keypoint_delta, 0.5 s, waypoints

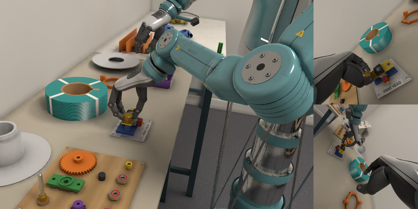R -18 288 925, -32 95 -2, -61 -23 -76, 23, tips 15 20 125, 16 73 126, 6 44 74. L -40 384 668, 0 100 0, 99 0 -12, 17, tips 16 -31 124, 22 -62 125, 4 -63 125. Base. Camera 450, 4 46 88, 100 -9 0

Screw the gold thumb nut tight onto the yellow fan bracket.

R500500500497499497502501504t501500500i500500500m500500500 L503500498474500486526500515t501481494i499513495m500507498
